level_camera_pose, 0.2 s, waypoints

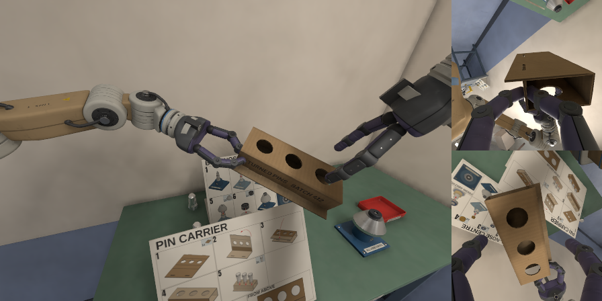R 203 157 249, -41 86 31, -59 1 -81, 104, tips 0 -60 146, 0 60 147. L 32 182 297, 89 35 -28, 40 -36 84, 0, tips 0 5 146, 0 -7 145. Base. Head 19 29. Camera 629, 0 49 87, 100 0 0
R551539312459586531441501419104t500500500i500500500 L508545324589535472540464584000t500500500i500500500 B500500500 E500500

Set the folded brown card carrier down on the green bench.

R545538314469588537446516417104 L508545324590534472540464584000t500474484i500533477
